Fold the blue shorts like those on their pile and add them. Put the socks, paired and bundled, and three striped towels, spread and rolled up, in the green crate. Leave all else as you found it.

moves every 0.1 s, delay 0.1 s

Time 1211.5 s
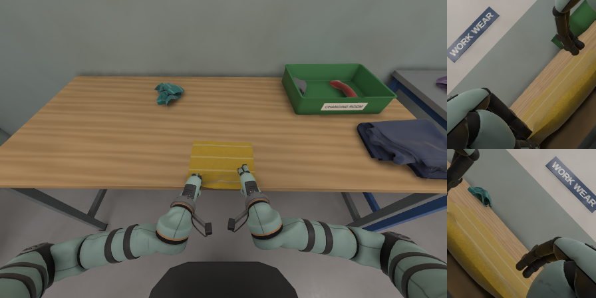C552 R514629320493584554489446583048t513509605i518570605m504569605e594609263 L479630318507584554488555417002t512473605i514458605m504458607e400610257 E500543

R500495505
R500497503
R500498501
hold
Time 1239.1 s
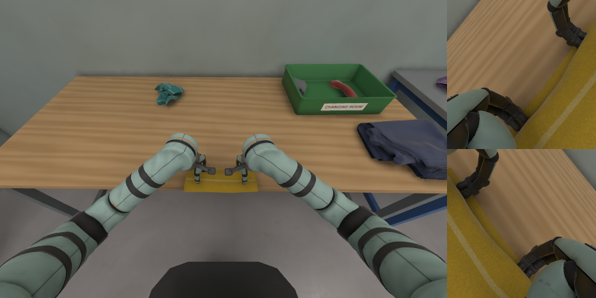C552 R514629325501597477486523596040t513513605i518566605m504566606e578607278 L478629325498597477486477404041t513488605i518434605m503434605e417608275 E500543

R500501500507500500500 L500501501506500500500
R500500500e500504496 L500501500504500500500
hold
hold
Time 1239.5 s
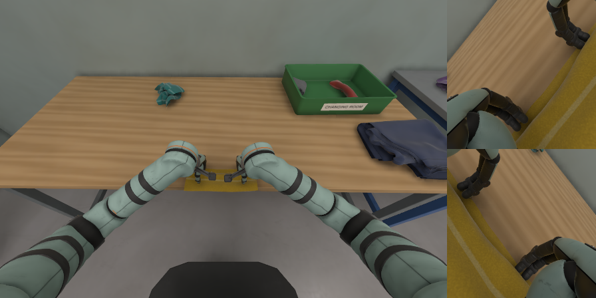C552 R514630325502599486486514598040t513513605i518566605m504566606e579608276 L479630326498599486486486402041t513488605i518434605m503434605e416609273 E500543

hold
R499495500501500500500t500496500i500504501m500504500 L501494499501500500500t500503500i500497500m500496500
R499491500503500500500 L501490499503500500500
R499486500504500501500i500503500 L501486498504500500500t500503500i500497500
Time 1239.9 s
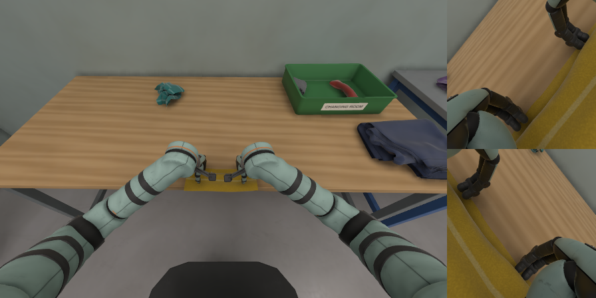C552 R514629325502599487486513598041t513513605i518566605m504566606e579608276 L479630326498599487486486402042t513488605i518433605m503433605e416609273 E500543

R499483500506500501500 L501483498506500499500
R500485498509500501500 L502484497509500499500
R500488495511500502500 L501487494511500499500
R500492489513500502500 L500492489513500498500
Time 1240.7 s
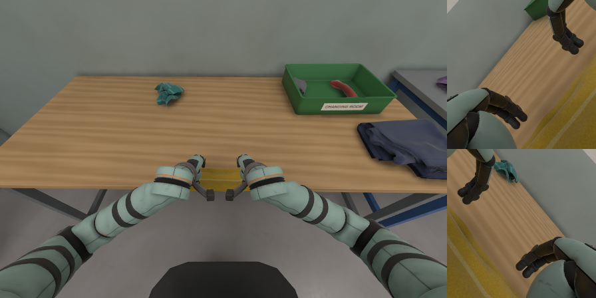C552 R514621321497598517487483598048t513509605i518569605m504569606e584610270 L479621321502599517486517402048t512491605i518431605m503430605e411611266 E500543

R500500483514500501500 L500499483514500498500
R500504487514500502500 L500504486514500498500
R500509489513500502500 L500509489513500498500
R500513492510500502500 L499513492511501499500
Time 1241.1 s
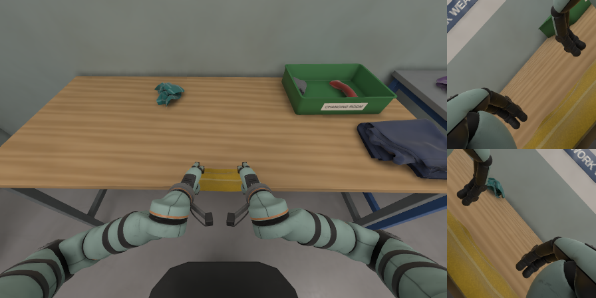C552 R514622315495593537487462592048t513509605i518569605m504569606e590611264 L479622315505593537487537408048t512491605i518431605m503430605e405612259 E500543

R501516495508500501500 L499516495508501499500
R501517496507500501500e508497497 L500517496507500499500e493498495
R501516497506500501500 L500516497506500499500e495498497
R500512498504500501500 L500512498504500499500
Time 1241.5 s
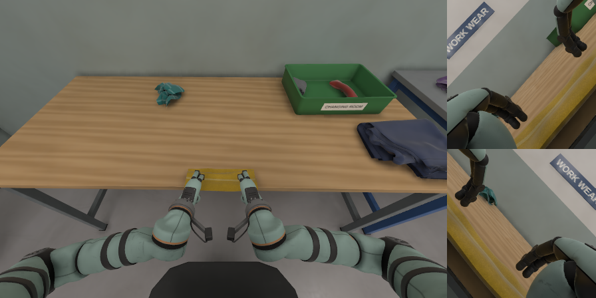C552 R514629313493586550488450586048t513509605i518569605m504569606e594611261 L479628313507586550488550414048t512491605i518431605m503430605e400611255 E500543

R500508499503500501500 L500508499503500500500
R500503499 L500503499502500500500
R500500499 L500500499
hold
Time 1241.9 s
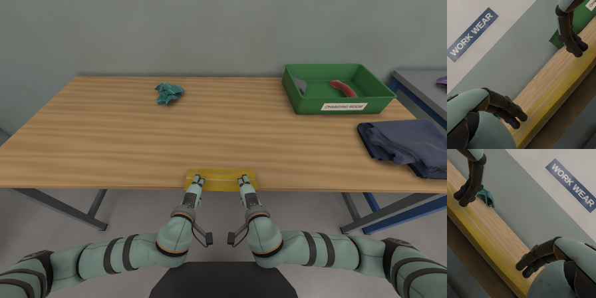C552 R514633312492584554489445583048t513509605i518569605m504569606e594611260 L479633312507584554488555417048t512491605i518431605m503430605e400611254 E500543

hold
R500498503 L500499503
R500498506 L500499506
R500498508 L500498507
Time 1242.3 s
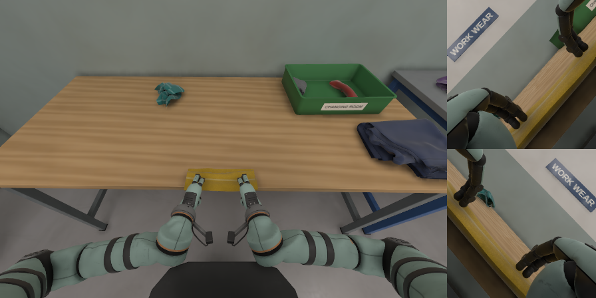C552 R514633313492584554489446583048t513509605i518569605m504569606e594611260 L479633314508584554488555417048t512491605i518431605m503430605e400611254 E500543

R501498508500500499500 L500498507
R501498507 L500498507
R500497506 L500498507
R500496506 L500496507
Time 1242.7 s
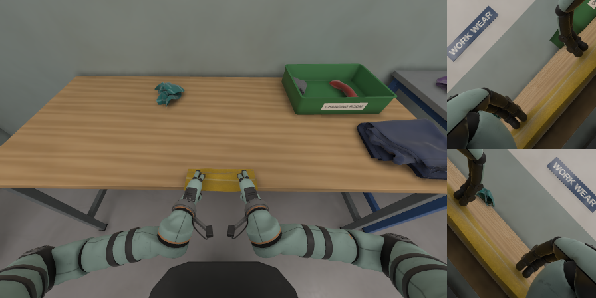C552 R514633317493584554488446583048t513509605i518569605m504569606e594610262 L479633317508584554488554417048t512491605i518431605m503430605e400611256 E500543

R500495506 L500494506
R500493504 L500493503e500497507
R500491501 L500492501
R500491501e501496506 L500491501
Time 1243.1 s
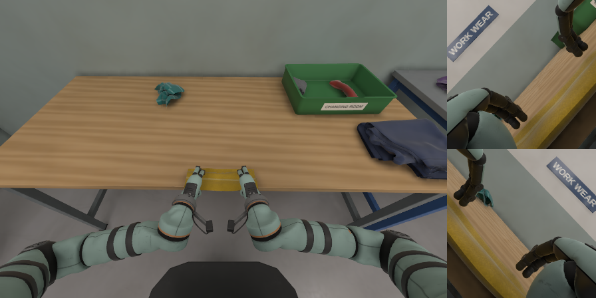C552 R514631319493584554488446583048t513509605i518569605m504569606e594609264 L479631319508584554488555417048t512491605i518431605m503430605e400610258 E500543

R500491502 L500491502
R500492504 L500492504
R500494505 L500494505
L500496503
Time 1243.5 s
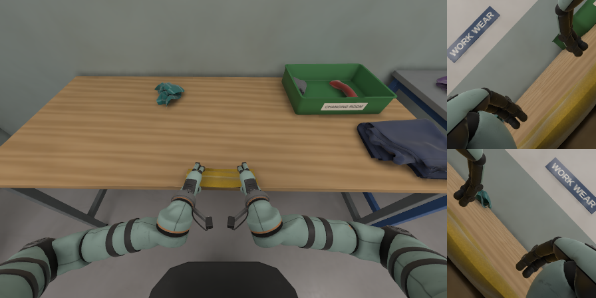C552 R514627321493584554488446583048t513509605i518569605m504569606e594608266 L479628321508584554488555417048t512491605i518431605m503430605e400609260 E500543

R500498500
hold
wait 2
R500500498t500504500i500497500m500497500 L500500498t500497500i500503500m500503500
R501500497t500506500i500495500m500495500 L500500497t500494500i500505500m500505500
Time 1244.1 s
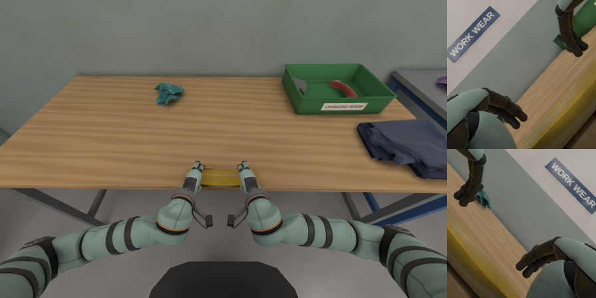C552 R514627322493584554488446583048t513509605i518569605m504569606e594607266 L479627322508584554488555417048t512491605i518431605m503430605e400609261 E500543

R501500497i500495500m500495500 L500500497i500505500m500505500
R501500497t500505500i500495500m500495500 L500501497i500505500m500505500
R500501497t500504500i500495500m500494500 L500501497t500496500i500505500m500505500
R500501497t500504500i500495500m500495500 L500500496t500496500i500505500m500505500
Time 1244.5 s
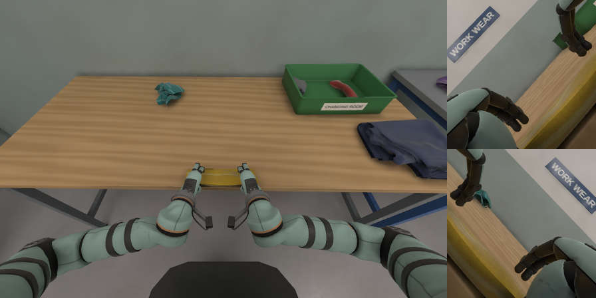C552 R514628321493584554488446583037t513515605i518564605m504564606e594608266 L479628321508584554488555417038t513486605i518436605m503435605e400609260 E500543

R501500497t500504500i500495500m500494500 L500500496t500496500i500505500m500505500
R501500497t500505500i500495500m500494500 L499500497t500495500i500505500m500505500
R500500497t500505500i500495500m500494500 L499500497t500495500i500505500m500505500
R500500497t500505500i500495500m500494500 L500500497t500495500i500506500m500505500
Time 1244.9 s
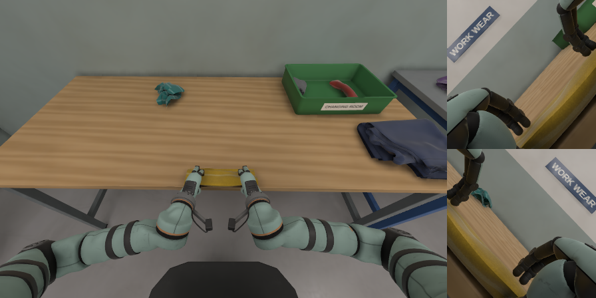C552 R514629320493584554488446583026t513519605i518558605m504557606e594608265 L479629320508584554488555417027t513481605i518442605m503441605e400609259 E500543

R501500496t500505500i500495500m500494500 L500501497t500495500i500506500m500505500
R501500496501499501500t500505500i500495500m500494500 L500501497t500495500i500506500m500506500
R501501497t500506500i500495500m500494500 L500500497t500494500i500506500m500506500
R500501497500500500500t500506500i500495500m500494500 L500500497t500494500i500506500m500506500
